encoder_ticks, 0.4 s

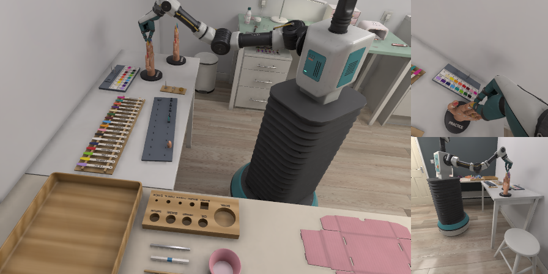R joints 65 48 63 20 -90 14, 536 -663 1004, 0 1 -100, 75 -66 -1, 0, tips 16 39 124, 18 52 126, 6 45 62, -10 43 56, -22 41 51. Torso joints 247. Base. Camera 1004 558 1516, -44 -60 -66, -85 53 8
2783,2594,2763,2277,1023,2202,0,16,39,124,18,52,126,6,45,62,-10,43,56,-22,41,51,247,0,0,2048

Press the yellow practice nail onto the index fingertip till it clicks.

2780,2595,2765,2278,1023,2204,8,15,30,124,16,65,125,6,44,69,-10,42,60,-21,38,54,247,0,0,2048
